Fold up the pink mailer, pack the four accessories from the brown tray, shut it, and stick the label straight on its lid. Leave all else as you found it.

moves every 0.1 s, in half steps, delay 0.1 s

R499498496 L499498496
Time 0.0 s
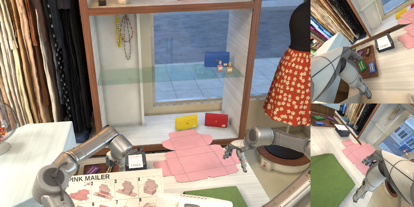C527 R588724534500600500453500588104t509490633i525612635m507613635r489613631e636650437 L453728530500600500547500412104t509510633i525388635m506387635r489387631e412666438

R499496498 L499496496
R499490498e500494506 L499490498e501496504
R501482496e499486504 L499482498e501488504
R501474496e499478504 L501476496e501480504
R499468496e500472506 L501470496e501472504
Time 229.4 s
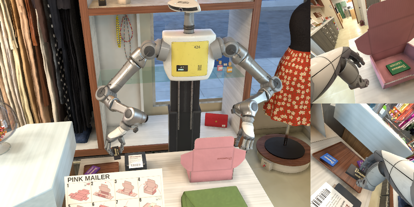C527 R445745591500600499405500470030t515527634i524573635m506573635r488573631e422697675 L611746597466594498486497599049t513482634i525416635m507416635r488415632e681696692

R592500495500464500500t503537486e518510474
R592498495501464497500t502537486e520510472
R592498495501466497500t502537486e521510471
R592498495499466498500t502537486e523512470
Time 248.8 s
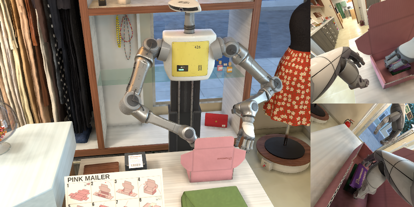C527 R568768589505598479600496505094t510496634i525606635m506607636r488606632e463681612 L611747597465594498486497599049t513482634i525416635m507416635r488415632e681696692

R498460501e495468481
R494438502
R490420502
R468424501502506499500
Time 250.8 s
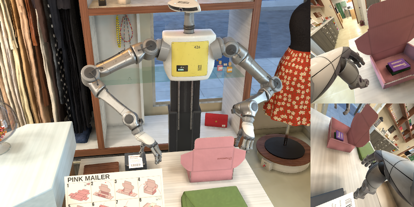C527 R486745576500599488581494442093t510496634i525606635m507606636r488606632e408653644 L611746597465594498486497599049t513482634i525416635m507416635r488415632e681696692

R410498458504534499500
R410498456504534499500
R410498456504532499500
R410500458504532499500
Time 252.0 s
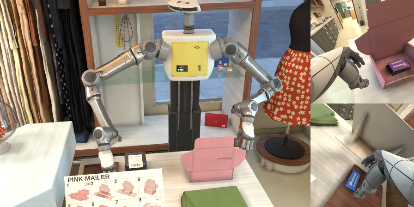C527 R439760554501600500522500402093t510496634i525606635m507606636r488606632e408662650 L611746597466594498486497599049t513482634i525416635m507416635r488415632e681696692

hold
hold
hold
R503500501
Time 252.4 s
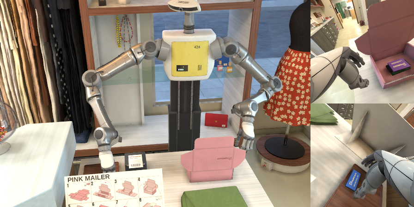C527 R440760554501600500522500402093t510496634i525606635m507606636r488606632e409662650 L611746597466594498486497599049t513482634i525416635m507416635r488415632e681696692

R504498501
hold
hold
R503498503
hold
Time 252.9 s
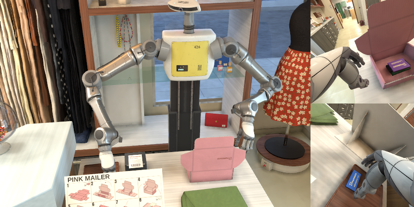C527 R440760554500600500522500402093t510496634i525606635m507606636r488606632e409663649 L611746597466594498486497599049t513482634i525416635m507416635r488415632e681696692

R501502502t500502500i500498500m500499500
R500526500t500503501r500498500
R501552502t500511501i500494501m500497500
R503554501t499500500i500499500m499500500
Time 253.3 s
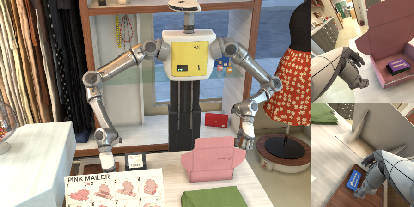C527 R440763554500600500522500402090t510498634i525604635m507605636r488606632e410665649 L611746597466594498486497599049t513482634i525416635m507416635r488415632e681696692

R501542502t500506501i500496501m500498500
R501532502t499496499i500502500m500499500
R501524504m500499500
R501514504
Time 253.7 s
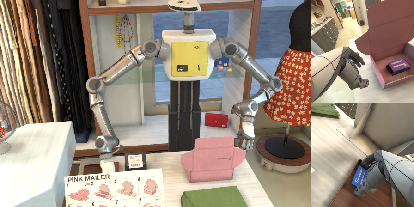C527 R440773554501600500522500402083t511503635i525601636m507603636r488604632e414672648 L611746597466594498486497599049t513482634i525416635m507416635r488415632e681696692

hold
Rm500501500
hold
Rt500501500m500498500
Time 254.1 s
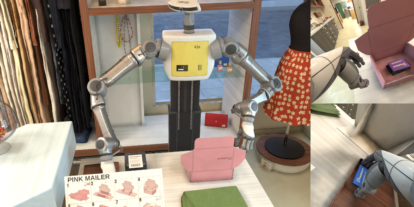C527 R440775554500600499522499402087t510499634i525603636m506603635r488604632e415674649 L611746597466594498486497599049t513482634i525416635m507416635r488415632e681696692

Rt501505500i500497499m500495500r500496500
Rt501508500i500494499m500491500r500493500
Rt502510500i500491499m500488500r500490500
Rt502511500i500490500m500489500r500489500
Rt501505500i500494500m500495500r500496500
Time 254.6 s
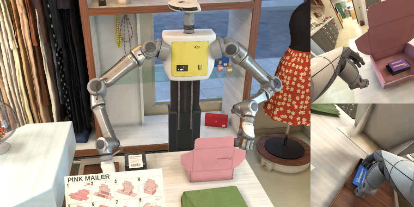C527 R440775554500600499522499402075t511505634i525596635m507595635r488597632e415674649 L611746597466594498486497599049t513482634i525416635m507416635r488415632e681696692

Rt500508500i500495500m500498500r500496500
Rt502527498i499486500m500494500
Rt503544493i498477498m500489499r500495499
Rt504549490i498474497m500486498r500494499
Rt504548489i498472496m499484498
Rt504548489r501494500
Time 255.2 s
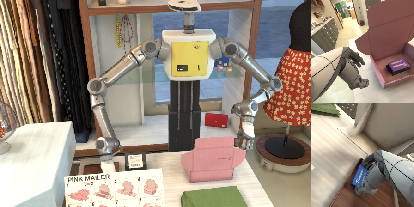C527 R440775554500600499522499402069t512508634i525593635m507594635r488591631e415674649 L611746597466594498486497599049t513482634i525416635m507416635r488415632e681696692

Rt504547489r501494500
Rt503543491i498474497m499485498
Rt503538492i498477497m500487498r501496500
R501496502t502532495i498481498m500489498r501497500
R501472502t501529496i498483499m499490499
R501444502t501524498i499486499m499491499r501498500
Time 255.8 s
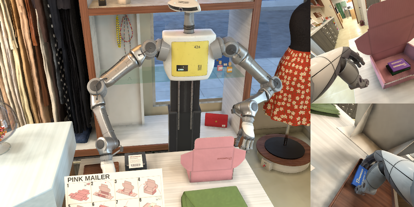C527 R440774554500600500522499402069t512508634i525593635m507593635r488590631e415674649 L611746597466594498486497599049t513482634i525416635m507416635r488415632e681696692

R503424503500496500500t500519499i499488500m499493500r501499500
R506416506500490500500t501522498i499487499m500492499
R515410507500482500500t501531496i498482498m500490498r501498500
R529410511502474499500t503542492i498476497m499487498r501496500
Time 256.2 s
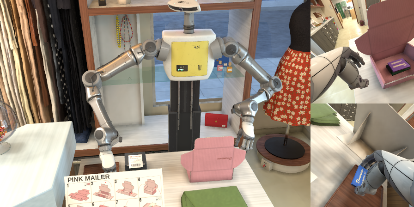C527 R441757554500600499527499404070t511507634i525593635m507593635r488590631e409663649 L611746597466594498486497599049t513482634i525416635m507416635r488415632e681696692

R552432521502468499500t503544491i498475497m499486498
R574458535502464499500t503543491i498476497r501496500
R588480543502464499500t503542492r501496500
R594492547502466499500t502539493i498477498m499487498e508486480
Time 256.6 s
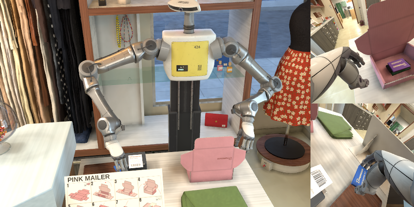C527 R454745560500600499549499413069t512508634i526592635m507593636r488588631e406647647 L611746597466594498486497599049t513482634i525416635m507416635r488415632e681696692

R596498548501466497500t502535494i498479498m499488498e511494477
R596498548499466498500t501532495i498481498m499489498r501498500e512494474
R596498548500466500500t501529496i498483498m499490498e515498471
R596498548502466499500t501527497i498483499
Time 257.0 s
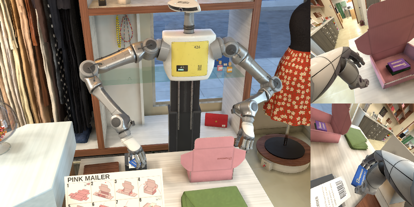C527 R474745570500600499570499428069t512508634i526593635m507593636r488588632e407646644 L611746597466594498486497599049t513482634i525416635m507416635r488415632e681696692

R597498550502466499500t501527497i498484499
R598498548502466499500t501527497
R599500543502468499500t501529497i498483499
R599500539500470500500t502534495i498480498m499489498
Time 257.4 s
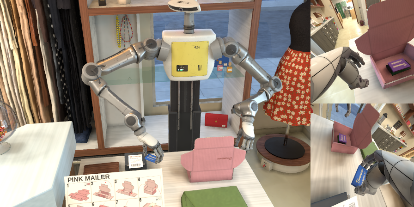C527 R495745580500600500586500449069t512508634i525593635m507593635r488588632e412647636 L611746597466594498486497599049t513482634i525416635m507416635r488415632e681696692

R601500532499472498500t502538494i498478498m499487498r501497500
R601502527501474497500t502540493i498477498
R602504518502476499500t502540493
R602506512500478500500t502539493i498477497e572512434
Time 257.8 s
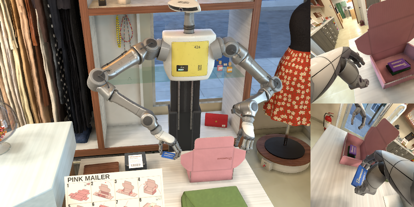C527 R517746586500600500595500468069t512508634i525592635m507593635r488588632e421651626 L611746597466594498486497599049t513482634i525416635m507416635r488415632e681696692

R603506509500480500500t502539493
R605504507500480500500t502539493
R604506505499482498500t502537494i498479498
R604506505499482498500t502535495i498480498m500488498
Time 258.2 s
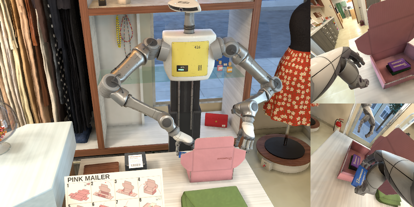C527 R540747587500600500599500483069t512508634i525592635m507593635r488588632e439654612 L611746597466594498486497599049t513482634i525416635m507416635r488415632e681696692

R602506506500482500500t501534495i498481498m500489498
R598510505498482501500t501533495r501498500
R582530504497484499500t501532496i498482498
R561550504499488498500t501531496
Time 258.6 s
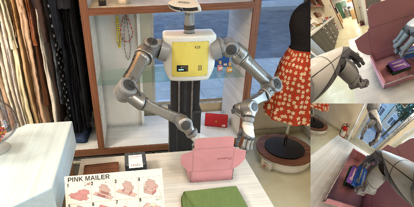C527 R563751588500600500600500497069t512507634i525592635m507593635r488588632e460656601 L611747597466594498486497599049t513482634i525416635m507416635r488415632e681696692

R531558504t501531496
R505556502t501531496m499490498
R495542504t501531496
R494524502t501531496
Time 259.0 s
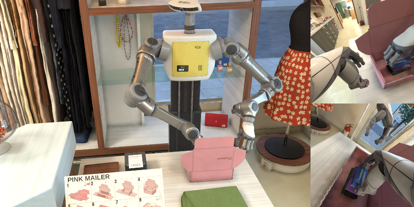C527 R569763588500600500600500500069t512507634i525592635m507593635r488588632e472663600 L611747597465594498486497599049t513482634i525416635m507416635r488415632e681696692

Rt501531496
Rt501531496
R499498503t501531496m499489498
Rt501531496
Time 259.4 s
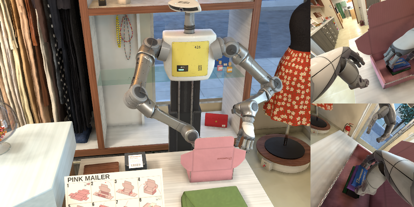C527 R569765588500600500600500500069t512508634i525592635m507593635r488588632e472666601 L611747597465594498486497599049t513482634i525416635m507416635r488415632e681696692

Rt501531496
Rt501531496
R497498503t501531496
R495498504t501531496
Rt501531496
Rt501531496
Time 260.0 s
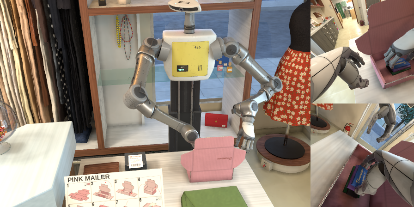C527 R568765589500600500600500500069t512507634i525592635m507593635r488588632e471666602 L611747597465594498486497599049t513482634i525416635m507416635r488415632e681696692

Rt501531496
Rt501531496
R498498501t501531496e501504502
Rt500531496e487530517
Rt500531496e478556533
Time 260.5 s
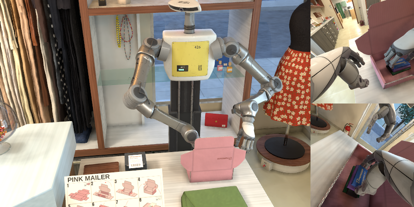C527 R568765588500600500600500500069t512507634i525592635m507593635r488588632e471667602 L611746597465594498486497599049t513482634i525416635m507416635r488415632e681696692

Rt500531496e476570545
R497498503t501534495i499480498e480578552
Rt501536494i499479498m499488498e489584559
Rt501537494e500586566
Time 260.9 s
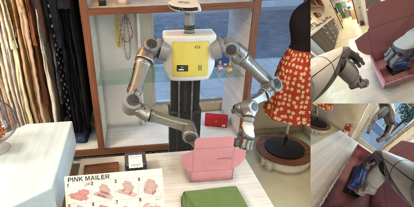C527 R568765589501600500600499500069t512508634i525592635m507593635r488588632e466681611 L611747597465594498486497599049t513482634i525416635m507416635r488415632e681696692

Rt501535495i498480498e511586571
Rt501533495i498481498e523584575
R501500502498500501500t500533496m499489498e535580579
Rt500532496e548576579
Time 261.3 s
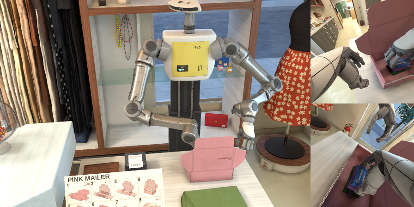C527 R568765589501600500600499500069t512508634i525592635m507593635r488588632e467700627 L611746597465594498486497599049t513482634i525416635m507416635r488415632e681696692

R499498503t500532496i498482499e561570580
Rt501536494i498480498m500488498e571560579
Rt501538493i498478497r501497500e567542561
R501500502t501539493m499487497
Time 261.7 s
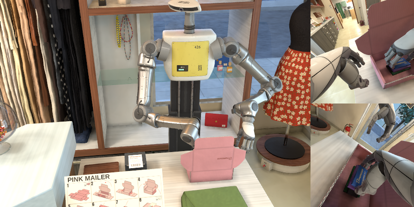C527 R568765589501600500600499501069t512508634i525592635m507593635r488588632e479715645 L611746597465594498486497599049t513482634i525416635m507416635r488415632e681696692

Rt501538493
Rt501537494i498479498
Rt501535495i498480498m499488498
Rt500529497i498484499m500490499r501498500
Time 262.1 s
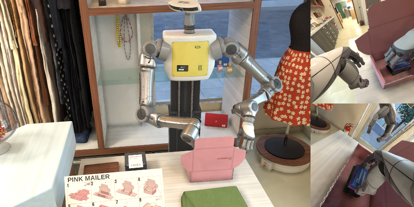C527 R568766589500600500600500500069t512507634i525592635m507593635r489588632e483718648 L611747597465594498486497599049t513482634i525416635m507416635r488415632e681696692

Rt500512500i499493500m500496500r500499500
Rt500500499i501500500m500500499r500501500
Rt500500499i500501500m500501500
Rt500499500r500502500
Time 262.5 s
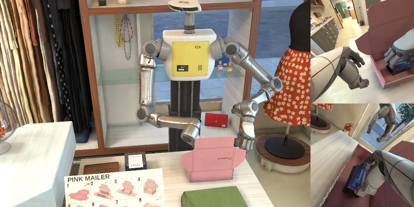C527 R568765589500600500600500500072t511506633i526593635m507594635r488588632e483718648 L611746597465594498486497599049t513482634i525416635m507416635r488415632e681696692

Ri499501500m500501500r500502500
Rt500499501i500502500m500502500r500503500
Rt499495500i500506500m500505500r500507500
Ri500506500m500506500r500511500
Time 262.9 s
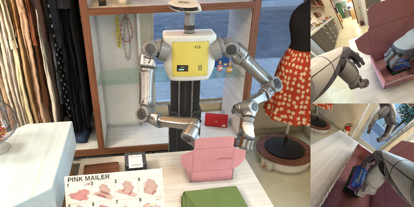C527 R568765589500600500600500500076t511504634i525596635m507596635r488591632e483718648 L611747597465594498486497599049t513482634i525416635m507416635r488415632e681696692

Rt500498500i500503500m500504500
Rm499501500
hold
R498496501t500501500m500499500
R498478501e488490485
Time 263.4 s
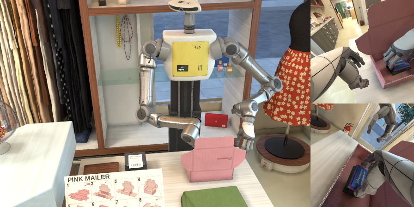C527 R568765589500600500600500500083t510501634i525600635m506601636r488601632e483718648 L611747597465594498486497599049t513482634i525416635m507416635r488415632e681696692

R497454503e475484473
R492432503
R485416501501502497500 L496498501
R460422500505508492500 L480498497
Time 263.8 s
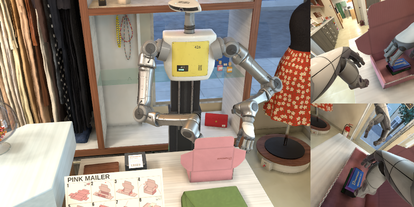C527 R568756589500600499600500500082t511502634i525600635m507600635r488601632e479715645 L611747597465594498486497599049t513482634i525416635m507416635r488415632e681696692

R427440497512514485500 L457500492
R406456498514518480500 L443500491501502497500
R397464497513520478500 L443500489
R397468497514522480500e434500547 L464500494
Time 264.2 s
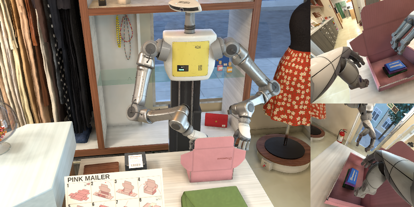C527 R555742588510599505599490490082t511502634i525600635m507600635r488601632e467714648 L604747595466594499487497599049t513482634i525416635m507416635r488415632e676701688

R399470496514522480500e440498547 L487500500
R406466493515522477500e445494541 L499498503
R415464488515522477500e452492532
R427460480515522477500e467492520
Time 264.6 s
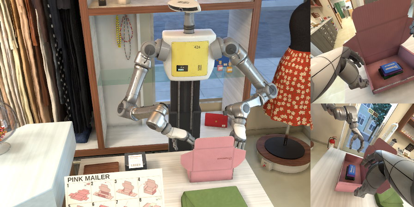C527 R534735587528595511593476473082t511502634i525600635m507600635r488601632e453714658 L599747594466594499487497599049t513482634i525416635m507416635r488415632e673704686

R440458470515522477500
R455456465515522477500
R467454461515524477500
R474452458513524478500
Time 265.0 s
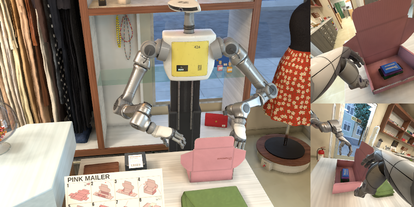C527 R521726581546587516582465455082t511502634i525600635m507600635r488601632e447712661 L599747594466594499487497599049t513482634i525416635m507416635r488415632e673704686

R481450458513522478500
R482452457513522478500
R482454457513522478500
R488468472509516484500
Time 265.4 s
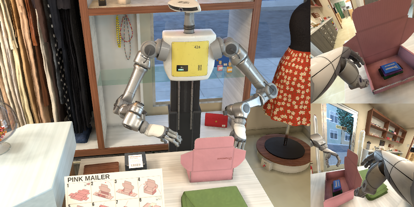C527 R517715571563577515566458437082t511502634i525600635m507600635r488601632e448712659 L599747594466594499487497599049t513482634i525416635m507416635r488415632e673704686

R495486491
hold
hold
hold
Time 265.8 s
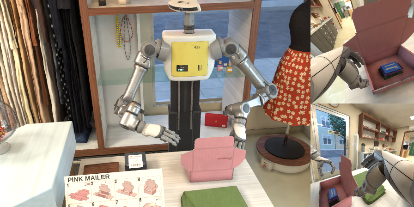C527 R516710567569571514558457431082t511502634i525600635m507600635r488601632e449712658 L599747594466594499487497599049t513482634i525416635m507416635r488415632e673704686

hold
hold
R503500503
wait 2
R501498502
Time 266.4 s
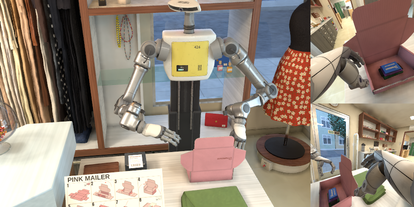C527 R517711567569571514558457431082t511502634i525600635m507600635r488601632e449712658 L599747594466594499487497599049t513482634i525416635m507416635r488415632e673704686

hold
Lt500501500i500499500
Lt499505501i498493501m499508497r500504499
Lt498515502i496483502m499527481r499523489
Lt496522500i494480500m499531464r500539468
Lt497522498i494480498m500525453r501535451
Li498488497m500509469r502517457
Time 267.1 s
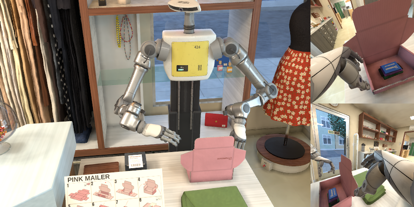C527 R517711567569571514558457431082t511502634i525600635m507600635r488601632e449712658 L599747594466594499487497599059t511496636i521400637m506443615r488441618e673704686

Li497494498m501504487r501502474
Lm501501494r501500491
Lr500499495
hold
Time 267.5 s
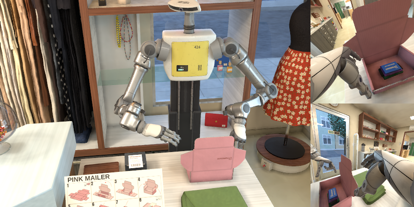C527 R517711567569571514558457431082t511502634i525600635m507600635r488601632e449712658 L599747594466594499487497599073t509510633i517388634m506453583r489457574e673704686

hold
hold
Rt500499500i498502500m499492498r500498499
Rt499495500i495507500m498471489r499479495
Rt498491500i493510500m499456469r500451476
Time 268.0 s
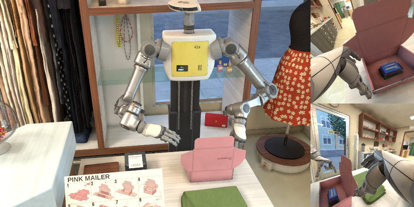C527 R517711567569571514558457431081t511502634i525600635m507598635r488600632e449712658 L599747594466594499487497599073t509510633i516388634m507453580r489456571e673704686

Rt498490499i493509499m501459456r501448451
Rm502478459r501469448
Rm501493477r500491468
Rm500499491r501501489
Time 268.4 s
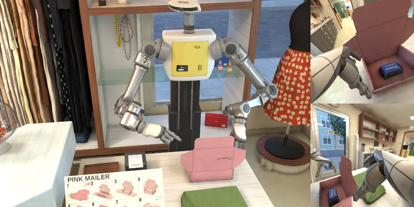C527 R517711567569571514558457431073t509491633i517612634m506548590r488543584e449712658 L599747594466594499487497599073t509510633i516388634m507453580r489456571e673704686

Rm500500497r500500496
hold
hold
hold
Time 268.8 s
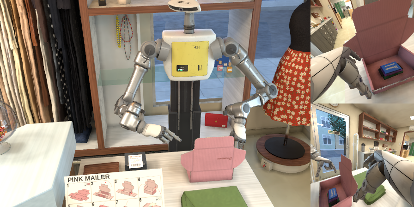C527 R517711567569571514558457431074t509490633i516612634m506547580r489543572e449712658 L599747594466594499487497599073t509510633i516388634m507453580r489456571e673704686

Le476522515
Le445548537
Le426558544
Le418556543
